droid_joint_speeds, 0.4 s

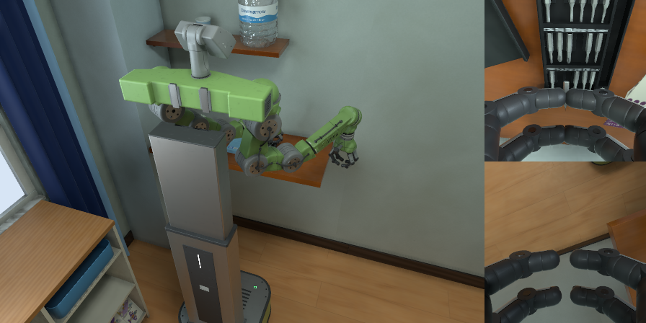R joints 45 -16 79 56 105 165 -10, 369 -487 1078, 0 0 -100, 34 94 0, 8, tips 18 -12 130, 18 12 130, -18 12 131, -18 -11 131. L joints -32 40 4 51 137 97 104, 640 -78 951, 33 8 -94, -20 98 1, 0, tips 18 7 130, 18 -7 130, -18 -6 130, -18 5 130. Torso joints 838. Base. Camera -962 -558 2093, 73 31 -61, 36 -93 -4

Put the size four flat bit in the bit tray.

[0.00, 0.02, -0.01, 0.00, 0.01, 0.00, 0.00, 0.94, 0.000, 0.000, 0.000, 0.000, 0.000, 0.000, 0.000, 0.000, 0.000, 0.000, 0.000, 0.000, -0.01, 0.02, -0.01, -0.04, 0.00, -0.03, 0.05, 1.00, 0.000, 0.000, 0.000, 0.000, 0.000, 0.000, 0.000, 0.000, 0.000, 0.000, 0.000, 0.000, 0.000, 0.000, 0.000, 0.000]
